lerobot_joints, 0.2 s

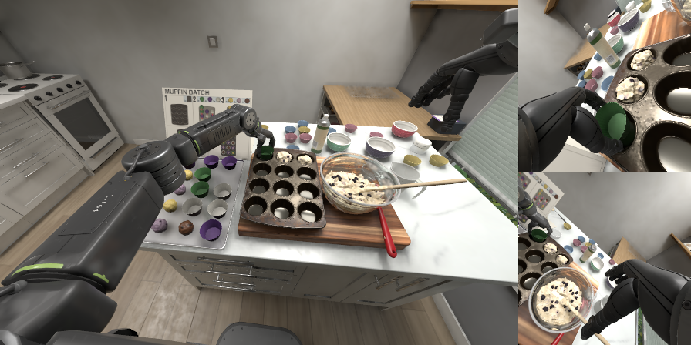R joints 157 59 -126 108 101 -77 43, 477 -278 1292, 0 0 -100, 100 0 0, 81, tips 13 -10 103, 18 89 104, 3 90 105, -11 90 102, -24 88 86. L joints 83 13 -82 47 84 -53 -5, 705 43 1009, 0 0 -100, -79 61 0, 57, tips 13 -5 104, 20 -75 105, 5 -74 105, -8 -36 48, -18 -34 44. Torso joints 766. Base. Camera 136 7 1439, 71 8 -70, 11 -99 0
{"right_j1.pos": 156.6, "right_j2.pos": 59.2, "right_j3.pos": -125.6, "right_j4.pos": 107.9, "right_j5.pos": 101.3, "right_j6.pos": -76.6, "right_j7.pos": 42.8, "right_grip.pos": 100, "right_thumb_x.pos": 12.6, "right_thumb_y.pos": -10.4, "right_thumb_z.pos": 103.3, "right_index_x.pos": 17.7, "right_index_y.pos": 89.0, "right_index_z.pos": 104.3, "right_middle_x.pos": 3.3, "right_middle_y.pos": 89.6, "right_middle_z.pos": 105.3, "right_ring_x.pos": -10.5, "right_ring_y.pos": 89.9, "right_ring_z.pos": 102.2, "right_little_x.pos": -23.7, "right_little_y.pos": 87.8, "right_little_z.pos": 85.8, "left_j1.pos": 83.0, "left_j2.pos": 12.9, "left_j3.pos": -82.0, "left_j4.pos": 46.8, "left_j5.pos": 84.1, "left_j6.pos": -52.9, "left_j7.pos": -5.4, "left_grip.pos": 70, "left_thumb_x.pos": 13.0, "left_thumb_y.pos": -5.0, "left_thumb_z.pos": 104.5, "left_index_x.pos": 20.3, "left_index_y.pos": -74.7, "left_index_z.pos": 105.2, "left_middle_x.pos": 5.2, "left_middle_y.pos": -73.9, "left_middle_z.pos": 105.2, "left_ring_x.pos": -8.1, "left_ring_y.pos": -35.6, "left_ring_z.pos": 48.3, "left_little_x.pos": -18.2, "left_little_y.pos": -34.3, "left_little_z.pos": 43.8, "t1.pos": 765.8, "forward.pos": 0.0, "left.pos": 0.0, "turn_left.pos": 0.0}

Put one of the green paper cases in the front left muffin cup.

{"right_j1.pos": 156.6, "right_j2.pos": 59.2, "right_j3.pos": -125.6, "right_j4.pos": 107.9, "right_j5.pos": 101.3, "right_j6.pos": -76.6, "right_j7.pos": 42.8, "right_grip.pos": 100, "right_thumb_x.pos": 12.5, "right_thumb_y.pos": -10.3, "right_thumb_z.pos": 103.3, "right_index_x.pos": 17.8, "right_index_y.pos": 89.0, "right_index_z.pos": 104.3, "right_middle_x.pos": 3.3, "right_middle_y.pos": 89.6, "right_middle_z.pos": 105.3, "right_ring_x.pos": -10.6, "right_ring_y.pos": 89.9, "right_ring_z.pos": 102.2, "right_little_x.pos": -23.7, "right_little_y.pos": 87.8, "right_little_z.pos": 85.8, "left_j1.pos": 81.8, "left_j2.pos": 13.0, "left_j3.pos": -82.0, "left_j4.pos": 46.4, "left_j5.pos": 83.8, "left_j6.pos": -52.0, "left_j7.pos": -6.0, "left_grip.pos": 52, "left_thumb_x.pos": 13.2, "left_thumb_y.pos": -12.4, "left_thumb_z.pos": 104.5, "left_index_x.pos": 20.0, "left_index_y.pos": -71.5, "left_index_z.pos": 105.4, "left_middle_x.pos": 5.2, "left_middle_y.pos": -69.1, "left_middle_z.pos": 105.0, "left_ring_x.pos": -8.1, "left_ring_y.pos": -35.2, "left_ring_z.pos": 48.5, "left_little_x.pos": -18.0, "left_little_y.pos": -34.4, "left_little_z.pos": 43.8, "t1.pos": 765.9, "forward.pos": 0.1, "left.pos": -0.1, "turn_left.pos": 0.0}
